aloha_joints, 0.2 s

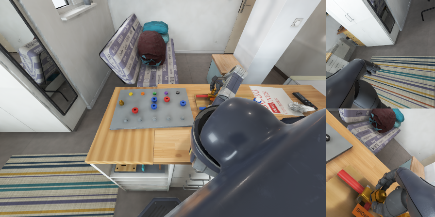R joints 70 56 15 44 13 -73 -45, 311 -779 986, -1 0 -100, 80 -60 -1, 26, tips 16 27 125, 24 68 125, 6 68 126, -10 40 66, -21 39 59. L joints 89 54 -77 120 50 -82 18, 422 329 1065, 0 0 -100, -100 0 0, 96, tips 15 12 123, 21 -106 124, 4 -106 125, -13 -107 122, -28 -104 102. Torso joints 690. Base. Head -45 48. Camera 88 -57 1550, 47 -47 -74, -71 -71 0
[1.555, 0.939, -1.346, 2.090, 0.873, -1.423, 0.308, 1.00, 0.015, 0.012, 0.123, 0.021, -0.106, 0.124, 0.004, -0.106, 0.125, -0.013, -0.107, 0.122, -0.028, -0.104, 0.102, 1.221, 0.986, 0.257, 0.766, 0.221, -1.269, -0.793, 0.28, 0.016, 0.027, 0.125, 0.024, 0.068, 0.125, 0.006, 0.068, 0.126, -0.010, 0.040, 0.066, -0.021, 0.039, 0.059, 0.690, 0.000, 0.000, 0.000, -0.784, 0.837]

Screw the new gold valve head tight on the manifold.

[1.554, 0.939, -1.346, 2.089, 0.873, -1.422, 0.308, 1.00, 0.015, 0.012, 0.123, 0.021, -0.106, 0.124, 0.004, -0.106, 0.125, -0.013, -0.107, 0.122, -0.028, -0.104, 0.102, 1.277, 1.081, 0.256, 0.587, 0.331, -1.319, -1.067, 0.24, 0.016, 0.031, 0.123, 0.023, 0.067, 0.125, 0.006, 0.066, 0.124, -0.010, 0.040, 0.065, -0.021, 0.039, 0.059, 0.690, 0.000, 0.000, 0.000, -0.783, 0.837]
